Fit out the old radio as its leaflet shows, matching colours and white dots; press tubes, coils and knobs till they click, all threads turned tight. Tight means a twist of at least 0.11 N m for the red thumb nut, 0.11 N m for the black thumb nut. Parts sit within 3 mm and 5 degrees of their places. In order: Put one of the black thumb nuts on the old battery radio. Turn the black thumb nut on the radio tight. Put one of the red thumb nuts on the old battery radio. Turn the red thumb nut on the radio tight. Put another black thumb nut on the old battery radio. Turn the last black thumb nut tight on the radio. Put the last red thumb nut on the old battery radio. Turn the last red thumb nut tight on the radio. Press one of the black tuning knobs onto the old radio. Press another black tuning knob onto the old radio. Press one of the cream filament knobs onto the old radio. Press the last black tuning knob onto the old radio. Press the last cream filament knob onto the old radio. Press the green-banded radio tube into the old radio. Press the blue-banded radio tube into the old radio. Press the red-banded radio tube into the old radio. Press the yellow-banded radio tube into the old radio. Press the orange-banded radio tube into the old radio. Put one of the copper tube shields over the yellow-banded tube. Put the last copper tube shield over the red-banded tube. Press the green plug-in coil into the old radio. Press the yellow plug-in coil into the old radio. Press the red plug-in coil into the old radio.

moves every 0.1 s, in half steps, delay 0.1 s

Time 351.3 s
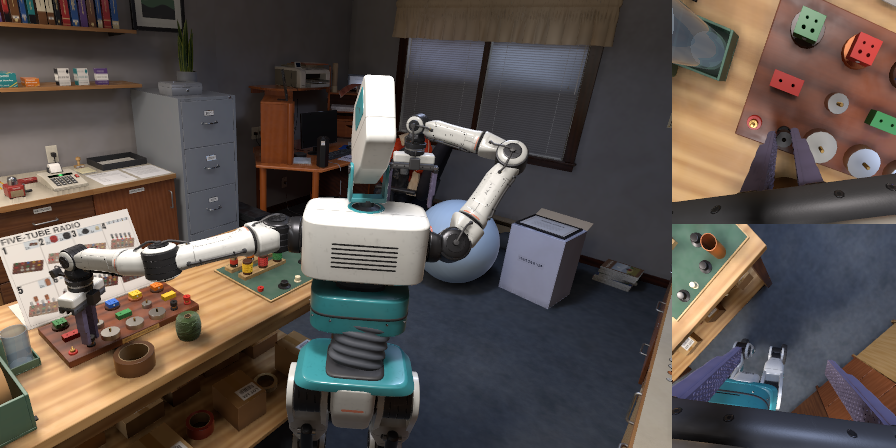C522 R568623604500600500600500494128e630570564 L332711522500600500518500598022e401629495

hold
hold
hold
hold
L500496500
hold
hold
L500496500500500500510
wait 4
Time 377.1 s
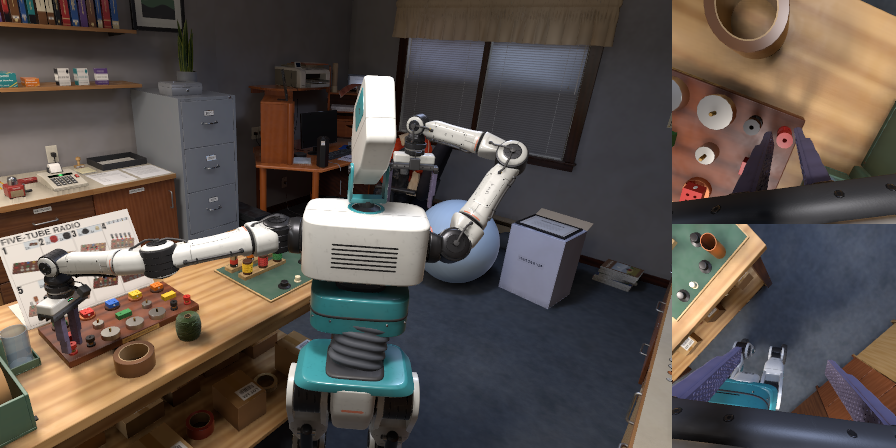C522 R568623604500600500600500494128e630570564 L324711512500600500493500400032e397631501

L500500500500392500500e502504498
L500500500500392500500
L500500500500392500500
L500500500500394500500
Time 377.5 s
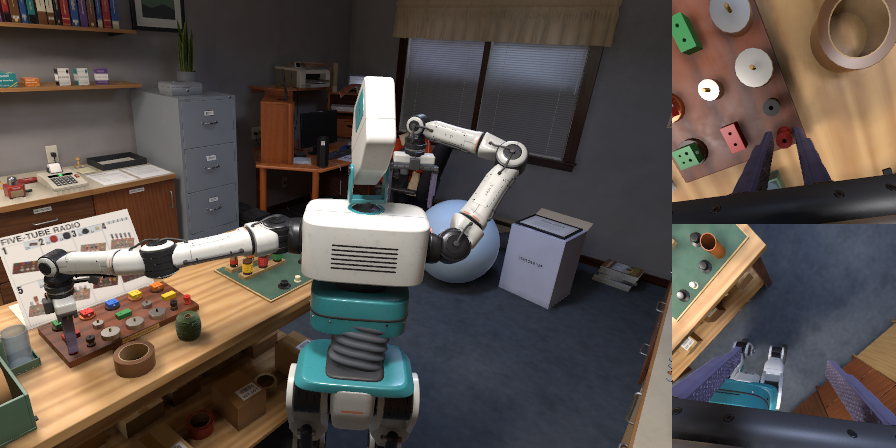C522 R568623604500600500600500494128e630571564 L324711512500600500569500427032e398631501

L500500500500394500500
L500500500500392500500e498504500
L500500500500392500500
L500500500500392500500
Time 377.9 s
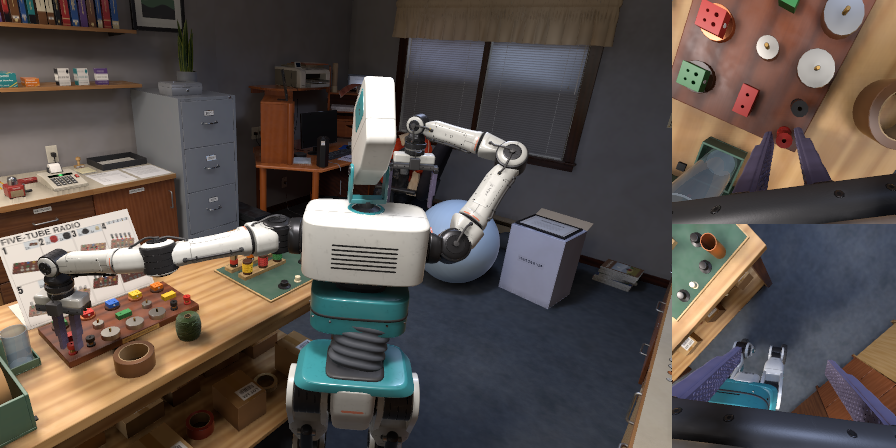C522 R568623604500600500600500494128e630571564 L324711512500600500600500500032e397630501

L500500500500392498500
L500500500500394498500
L502500500500400500500
L500500500500438500500e504502498
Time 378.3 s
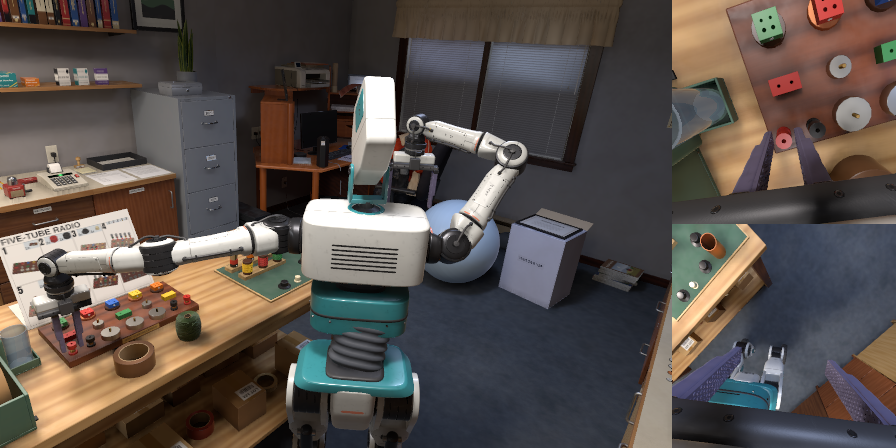C522 R568623604500600500600500494128e630571564 L324711513500600500568500573032e397629502

L500500498500478500500
hold
hold
L500500500500502500487
